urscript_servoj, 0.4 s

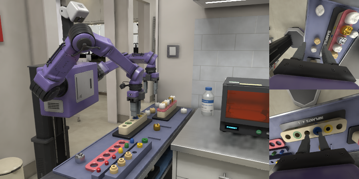R joints 140 7 49 107 -23 -66 95, 412 -1 88, 0 0 -100, 21 98 0, 31. L joints 131 70 61 119 -37 -113 -18, 427 291 138, 0 0 -100, 98 -18 0, 55. Torso joints 748. Base. Camera 716 -1052 445, -28 94 -21, 96 28 -1
servoj([2.4436, 0.1175, 0.8568, 1.8591, -0.3981, -1.1501, 1.6589]) # right
rq_move(170) # right
servoj([2.2783, 1.2175, 1.0723, 2.0688, -0.6391, -1.9711, -0.3069]) # left
rq_move(106) # left
set_torso([0.748])
set_base([0.000, 0.000, 0.0000])

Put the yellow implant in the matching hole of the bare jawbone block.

servoj([2.4134, 0.3983, 0.8050, 1.9317, -0.5394, -1.2661, 1.3052]) # right
rq_move(163) # right
servoj([2.2796, 1.2193, 1.0724, 2.0693, -0.6380, -1.9730, -0.3069]) # left
